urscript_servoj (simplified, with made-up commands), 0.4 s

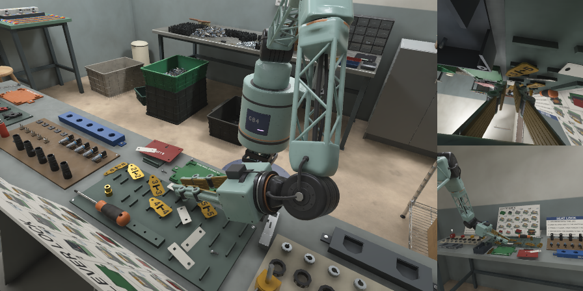R joints -26 59 84 -53 84 -33, 827 87 892, -3 -90 -43, 100 -2 -2, 21. Torso joints 69. Base. Camera 1242 420 1386, -72 -41 -56, -52 85 5
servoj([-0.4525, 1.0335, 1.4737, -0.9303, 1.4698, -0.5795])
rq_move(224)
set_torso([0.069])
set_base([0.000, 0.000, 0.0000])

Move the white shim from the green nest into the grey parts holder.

servoj([-0.4492, 1.0429, 1.4564, -0.9165, 1.4821, -0.5978])
rq_move(226)
set_base([0.000, 0.000, 0.0002])
